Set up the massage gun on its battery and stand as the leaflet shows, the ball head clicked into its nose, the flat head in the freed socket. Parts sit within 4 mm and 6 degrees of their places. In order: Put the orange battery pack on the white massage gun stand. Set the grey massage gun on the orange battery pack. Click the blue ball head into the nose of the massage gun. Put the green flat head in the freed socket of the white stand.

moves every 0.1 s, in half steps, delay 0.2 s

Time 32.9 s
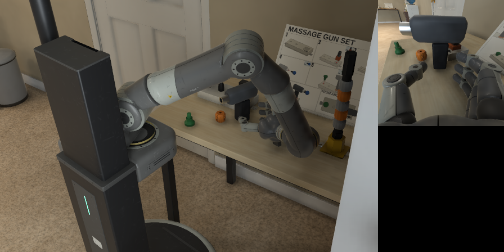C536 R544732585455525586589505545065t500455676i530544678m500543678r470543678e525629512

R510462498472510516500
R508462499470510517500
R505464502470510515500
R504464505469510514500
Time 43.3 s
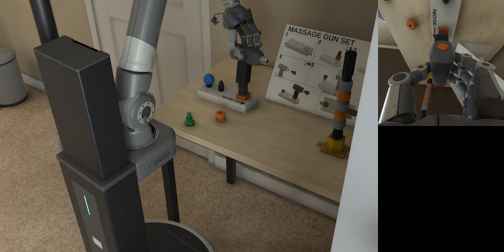C536 R538689626530592475559503581038t500468675i530529678m500529678r470528678e469592564

R496504500
R500498500502500499500
hold
hold
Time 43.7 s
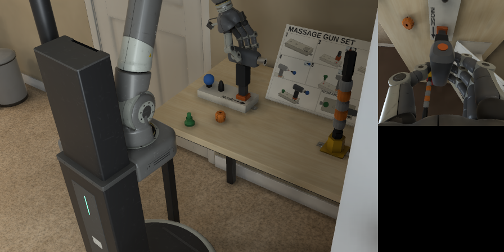C536 R538691626534591476558500581038t500468675i530529678m500529678r470528678e467591564

hold
hold
R500510500
R500526500
R500534500
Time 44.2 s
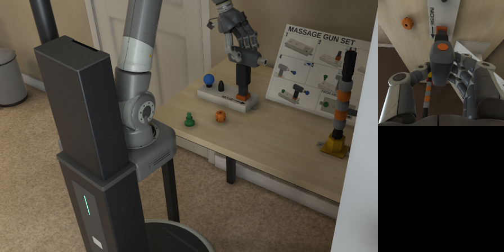C536 R538691626534591476558499581038t500468675i530529678m500529678r470529678e467591564

R500534500
R500530500500500500500
R500524500
R500512500
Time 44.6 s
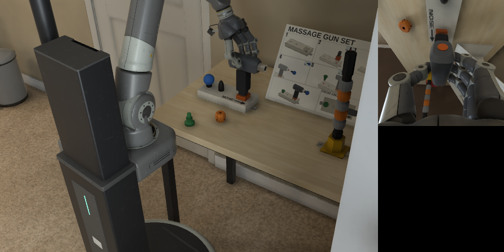C536 R538700626534591476558500581038t500468675i530529678m500529678r470529678e469593567

hold
hold
R500502500t500518494i500494499m500487497r500495499
Rt500504503i500509503m500505503r500512504
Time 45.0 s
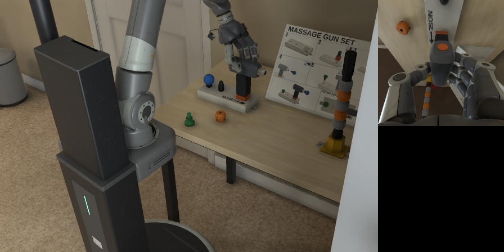C536 R538702626534591476558500581038t500468675i530529678m500529678r470529678e470593567

Rt500474508i500559500m500527505r500553502
Rt500447503i500578490m500550502r500582487
Rt500446498i500570481m500552496r500569481
Rt500463494m500534494r500537483
Rt500481494i500516489m500515496r500516489
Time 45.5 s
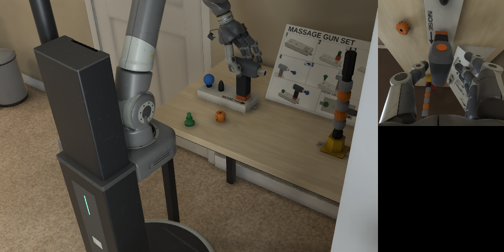C536 R538702626534591476558499581125t500427682i530603672m500575682r470603672e470593567

Rt500493497i500511491r500512491
Rt500494498i500509493r500509493
R496490502
R492476506r500502498
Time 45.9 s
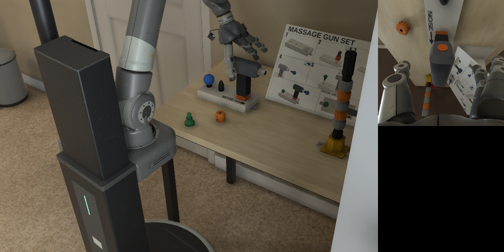C536 R538702626534591476558499581152t500411677i530621660m500590678r470621660e470593567

R483470512499502498500t500508500m500492500
R479474516497504497500t500512500m500488500
R465486526493504494500t500510499m500489499
R447500538490502487500t500508499m500490499
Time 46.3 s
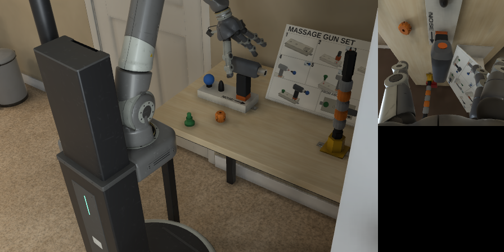C536 R535697628535591475559499581149t500412677i530623658m500585679r470624657e468593567

R431516547487498480500t500507499m500489499
R421532554485492476500t500507500m500488500
R419542555484488472500t500507499m500487500
R420550552484484472500t500507499m500487500
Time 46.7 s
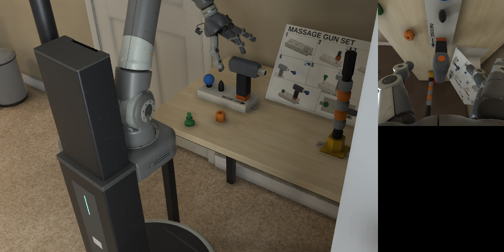C536 R523698637545584469559499581123t500423676i530623658m500570678r470625657e463596577

R423556549482482473500t500508499m500487500
R425560543484482472500t500508500m500487500e460554578
R432562540485482476500t500509500m500488500
R444560531486482478500t500510500m500490500
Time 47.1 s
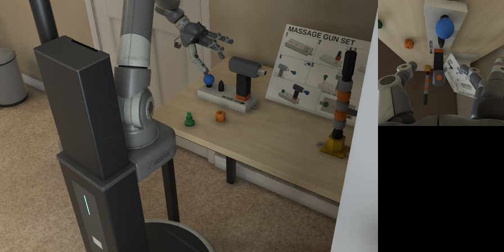C536 R506709648565568465549498587099t500432676i530623658m500554678r470625657e454606594

R459550522490486482500t500510500m500495500
R475536513493490488500t500510500m500496500
R489520505495494493500t500510500
R496508502t500512500
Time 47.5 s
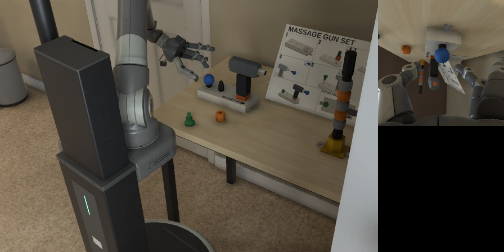C536 R495721654578554468538499592078t500442676i530623658m500543678r470625657e446617605

Rt500502500m500495500
Rt500510499i500499501m500482497r500495504
R499500498t500505500i500501498m500501500r500501500
R505504496t500511499i500499500m500493498r500498502
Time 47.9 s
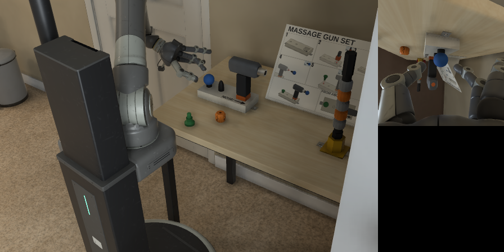C536 R494723655580552469537500593060t500452676i530623659m500536677r470623658e445618606

R517510493t500501500i500503497m500510501r500502498
R528516490m500507501
R531520486i500505496
R529518487t500508501i500504496m500490501
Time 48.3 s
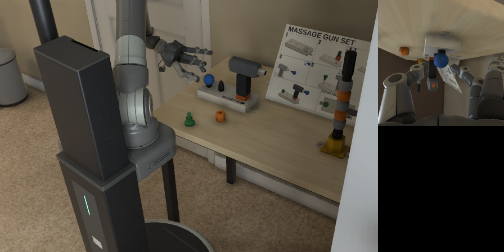C536 R497724654580552469537500593054t500458675i530620661m500536677r470623658e447618606

R526514489t500511500
R517510495t500512500m500489500
R507504497t500504500i500501500m500495499r500500501
Rt500509498i500495504m500485495r500497503
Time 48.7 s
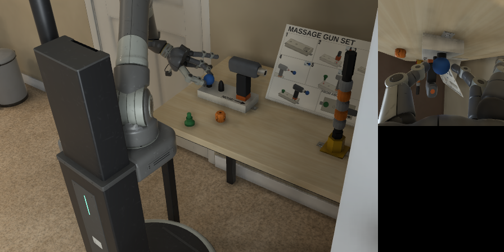C536 R503728651580552468537500593043t500464676i530624658m500531678r470624657e449619607

Rt500516495i500493506m500473490r500493506
Rt500520493i500491508m500468487r500493506
Ri500494504m500470488r500492506
Rt500521493i500495503m500468488r500492506
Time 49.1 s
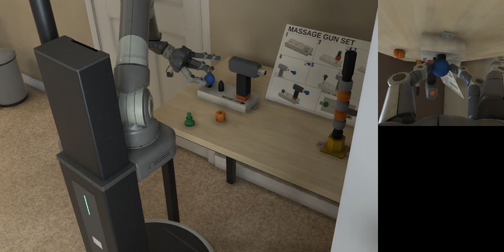C536 R503728651580552469537500593038t500467676i530616665m500529677r470620661e449619607

Ri500495504r500492506
Ri500492505r500492505
R500490500r500492505
R500470500r500492505
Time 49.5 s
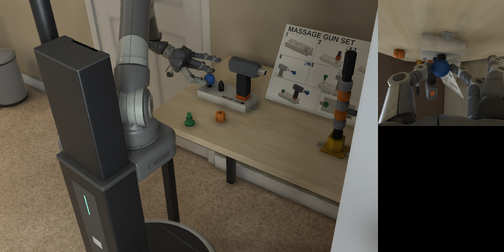C536 R503728651580552469537500593037t500468675i530610669m500529677r470611668e449619607

R503450501503500501500i500496502r500492505
R507436501503500507500
R519426503507500517500i500496502
R530420504513500525500
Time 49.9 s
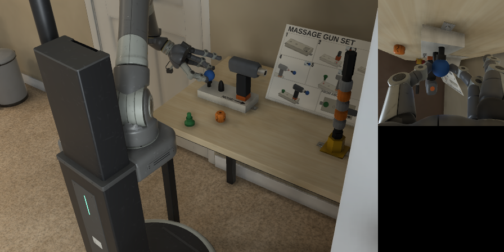C536 R503720651579553469536499593037t500468675i530602673m500529677r470601674e450613601

R540418502516500532500i500496502
R548418499517500534500
R554422494518502531500
R559428490520502531500
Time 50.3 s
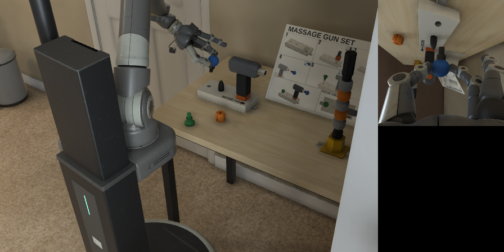C536 R512701652564573477536498593037t500468675i530598675m500529677r470599675e457599584

R567430484522502532500
R572434475522500532500
R577442471523500529500
R581450465525502528500
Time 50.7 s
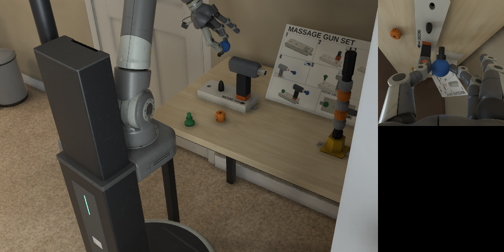C536 R524687650547587487538493592037t500468675i530597676m500529677r470599675e463592568

R585458459525502528500
R590466450525500528500
R591476443527500527500
R590488437528502525500
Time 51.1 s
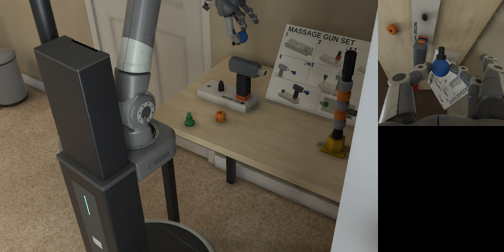C536 R541677642527596504541484590037t500468675i530597676m500529677r470599675e469590558

R586502432529502522500
R580518428532500523500
R570530426531498521500
R559544424533498521500
